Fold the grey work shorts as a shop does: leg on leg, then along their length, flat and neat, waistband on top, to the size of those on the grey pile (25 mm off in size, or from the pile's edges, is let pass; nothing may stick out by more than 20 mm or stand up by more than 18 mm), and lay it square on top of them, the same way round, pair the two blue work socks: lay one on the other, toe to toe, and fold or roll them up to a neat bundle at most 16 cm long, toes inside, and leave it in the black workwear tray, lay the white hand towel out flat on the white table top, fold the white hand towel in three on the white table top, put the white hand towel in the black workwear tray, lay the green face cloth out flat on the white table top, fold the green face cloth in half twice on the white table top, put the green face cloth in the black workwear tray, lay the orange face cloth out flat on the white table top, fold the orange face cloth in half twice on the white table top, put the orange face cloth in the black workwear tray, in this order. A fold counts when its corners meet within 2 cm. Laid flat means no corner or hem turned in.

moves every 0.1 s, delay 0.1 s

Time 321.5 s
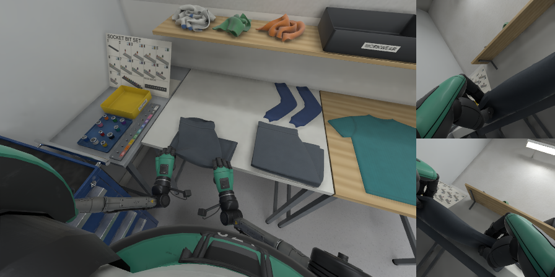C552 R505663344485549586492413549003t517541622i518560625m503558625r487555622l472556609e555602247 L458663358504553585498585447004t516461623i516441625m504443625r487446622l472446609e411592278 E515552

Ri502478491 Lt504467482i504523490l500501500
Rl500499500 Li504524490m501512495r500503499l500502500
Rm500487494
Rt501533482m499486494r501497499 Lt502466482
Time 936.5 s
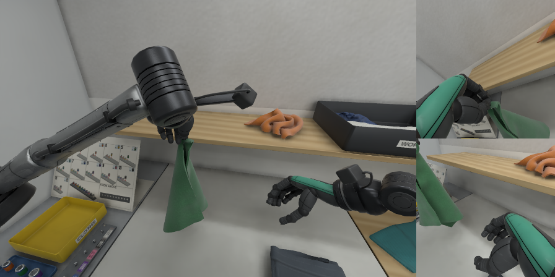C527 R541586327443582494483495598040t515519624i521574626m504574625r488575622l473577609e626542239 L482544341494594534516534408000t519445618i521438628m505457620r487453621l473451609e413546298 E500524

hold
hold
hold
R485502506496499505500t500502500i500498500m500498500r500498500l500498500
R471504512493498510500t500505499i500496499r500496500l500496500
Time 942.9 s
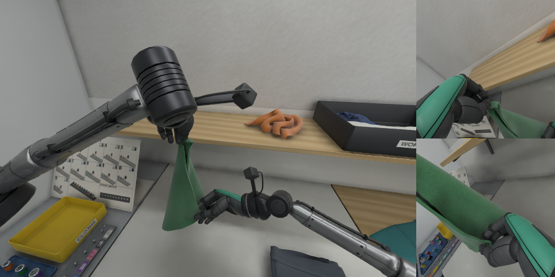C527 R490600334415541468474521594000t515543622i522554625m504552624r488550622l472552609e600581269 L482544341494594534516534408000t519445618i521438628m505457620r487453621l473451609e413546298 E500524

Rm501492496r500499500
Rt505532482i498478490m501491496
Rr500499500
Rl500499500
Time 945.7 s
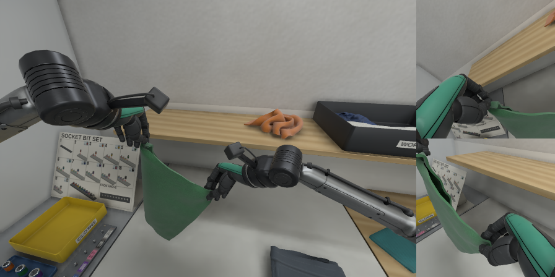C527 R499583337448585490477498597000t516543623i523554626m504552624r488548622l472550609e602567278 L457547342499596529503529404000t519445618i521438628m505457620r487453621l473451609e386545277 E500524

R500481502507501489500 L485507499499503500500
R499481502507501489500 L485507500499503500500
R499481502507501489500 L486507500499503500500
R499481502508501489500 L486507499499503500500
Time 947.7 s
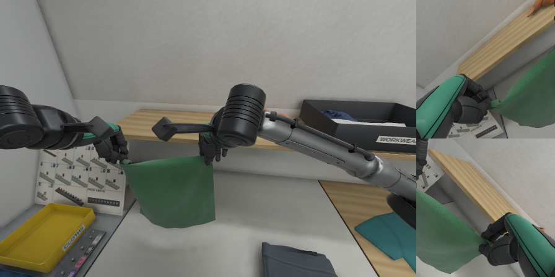C527 R497558341495597523480476595000t516543623i523554626m505553625r488548622l472550609e583549298 L441558341502597524490524403000t519445618i521438628m505457620r487453621l473451609e373545253 E500524

B500500449
B499500461
B499500479
hold
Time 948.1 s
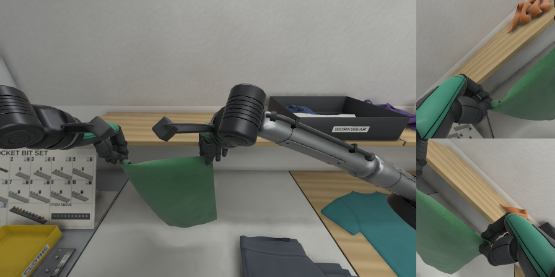C527 R497558341494597523480476595000t516543623i523554626m505553625r488548622l472550609e583549297 L441558341502597524490524403000t519445618i521438628m505457620r487453621l473451609e373545255 E500524

hold
hold
hold
hold
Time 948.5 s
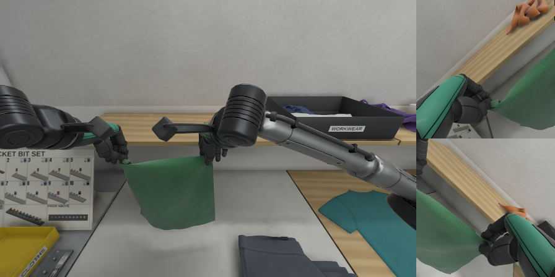C527 R497558341495597523480476595000t516543623i523554626m505553625r488548622l472550609e584549297 L441558341502597524490524403000t519445618i521438628m505457620r487453621l473451609e374545256 E500524

hold
hold
hold
R500504500e497511501 L500503500e501507502
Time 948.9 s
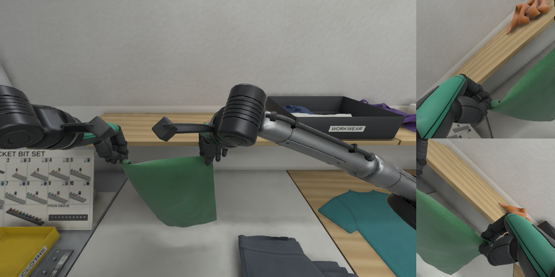C527 R497558341495597523480476595000t516543623i523554626m505553625r488548622l472550609e584549297 L441558341502597524490524403000t519445618i521438628m505457620r487453621l473451609e374545256 E500524

R500511501e492530503 L500511501e502519504
R500520501e488544504 L500521501e502530506
R500525501e488549504 L500526501499500500500e501534505
R500526501e488547504 L500526501e501533505
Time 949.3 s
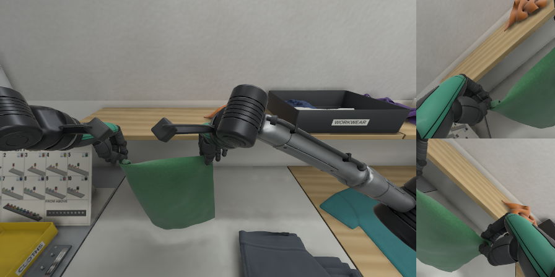C528 R497559340494597523480476595000t516543623i523554626m505553625r488548622l472550609e581554296 L441559339502597524490524403000t519445618i521438628m505457620r487453621l473451609e374547255 E500524

R500524500e488543504 L500523500e501531505
R500521499e487540504 L500520499e501530505
R500515499e486537505 L500515499e502529507
R500508499e484531506 L500508499e503527509
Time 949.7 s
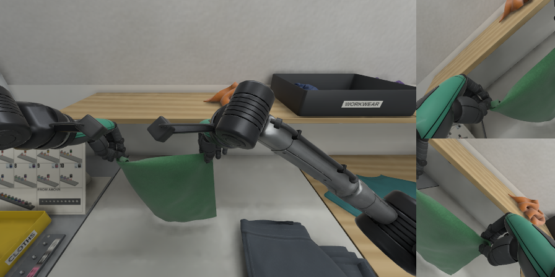C530 R497559336494597523480476595000t516543623i523554626m505553625r488548622l472550609e576563293 L441558335502597523490524403000t519445618i521438628m505457620r487453621l473451609e374550253 E500524

R500502499e487518503 L500501499501500500500e503516506
R500498499e494505501 L500498499
hold
hold
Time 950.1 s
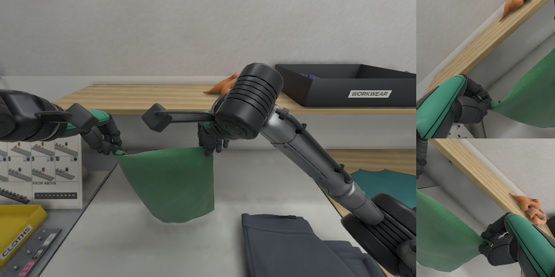C531 R497555333494597523480476595000t516543623i523554626m505553625r488548622l472550609e571568293 L441555333502597524490525404000t519445618i521438628m505457620r487453621l473451609e375553254 E500524

hold
E501502
E509515
E521537
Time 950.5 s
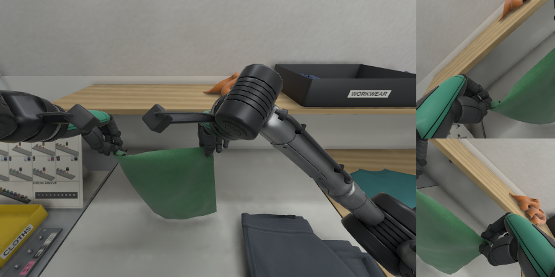C531 R497555334495597523480476595000t516543623i523554626m505553625r488548622l472550609e572568293 L442555333502597524490524404000t519445618i521438628m505457620r487453621l473451609e375553254 E500524

E531555
E531554
hold
hold
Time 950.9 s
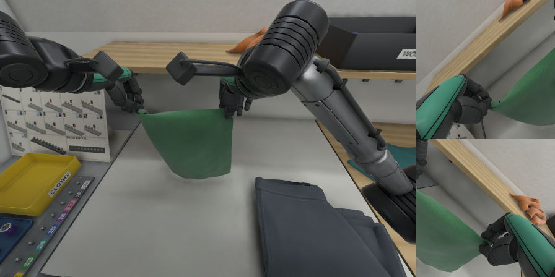C543 R509552335497597524492476597000t516543623i523554626m505553625r488548622l472550609e578564285 L454552341505597524478524405000t519445618i521438628m505457620r487453621l473451609e379550270 E507536

hold
hold
hold
hold
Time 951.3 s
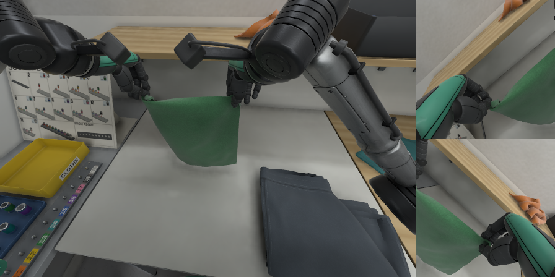C545 R512551335498597524494476597000t516543623i523554626m505553625r488548622l472550609e580563284 L457551342506597524476524406000t519445618i521438628m505457620r487453621l473451609e380549273 E508538

hold
hold
hold
hold
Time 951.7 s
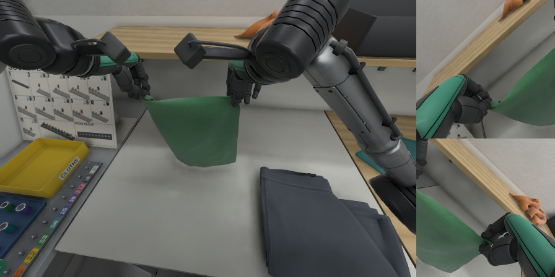C545 R512551335498597524494476597000t516543623i523554626m505553625r488548622l472550609e580563284 L457551342506597524476524406000t519445618i521438628m505457620r487453621l473451609e380549273 E508538

hold
hold
hold
hold
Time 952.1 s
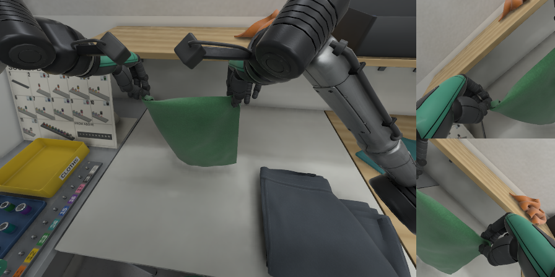C545 R512551335498597524494476597000t516543623i523554626m505553625r488548622l472550609e580563284 L457551342506597524476524406000t519445618i521438628m505457620r487453621l473451609e380549273 E508538

hold
hold
hold
hold
R500494500502500500500 L501504499497502496500
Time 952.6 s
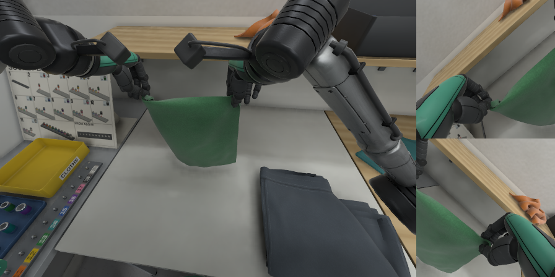C545 R512551335498597524494476597000t516543623i523554626m505553625r488548622l472550609e580563284 L457551342506597524476524406000t519445618i521438628m505457620r487453621l473451609e380549273 E508538

R499489500505500500500 L502509499494503491500
R498486500506500500500 L502512499492504489500
R498486500505500500500 L503512499492504490500
R499486501505500500500 L503511500493504490500
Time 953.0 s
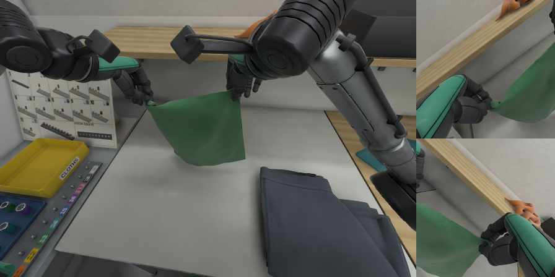C545 R511547335498595530494470595000t516543623i523554626m505553625r488548622l472550609e579562285 L458555342519597514474519405000t519445618i521438628m505457620r487453621l473451609e378549269 E508538

R500487501505500500500 L503511500493504489500
R498488501505499501500 L504511499493503489500
R497488501505499501500 L505511499492503490500
R496488501505500500500 L506511499492503490500
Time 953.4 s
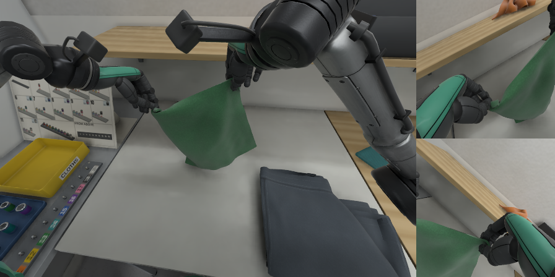C545 R510541336497593537493463593000t516543623i523554626m505553625r488548622l472550609e579560286 L460560341534594503472513405000t519445618i521438628m505457620r487453621l473451609e376548265 E508538

R496488501505500500500 L506511499493503490500
R496488501505500500500 L506511499493503490500
R496487500505500501500 L506511499492503490500
R495489501505499501500 L507510499492502490500
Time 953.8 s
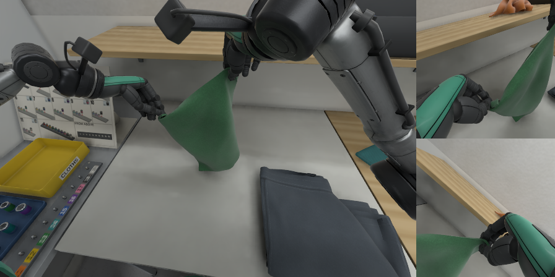C545 R509536337497590544493456590000t516543623i523554626m505553625r488548622l472550609e578558287 L464565340548587490469506405000t520445618i521438628m505457620r487453621l473451609e376551264 E508538

R494490501505499500500 L508509499492502490500
R494490501505500500500 L509509499492502490500
R493490501505500501500 L509509499492502491500
R493490501505499501500 L509509499492502491500
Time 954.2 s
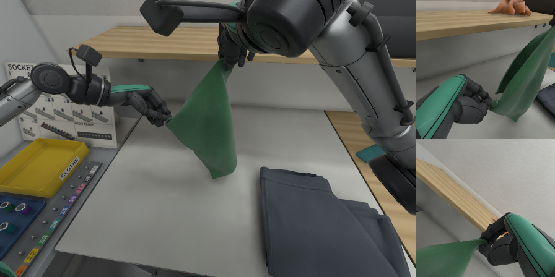C545 R506531337496586550493450586000t516543623i523554626m505553625r488548622l472550609e577556288 L468569340560577478466500406000t520445618i521438628m505457620r487453621l473451609e377556264 E508538

R493490501505499500500 L510509498492502490500
R492492501505500500500 L511508498492501490500
R491493501506500501500 L511507499492501491500
R491493501505500501500 L512507499492501491500
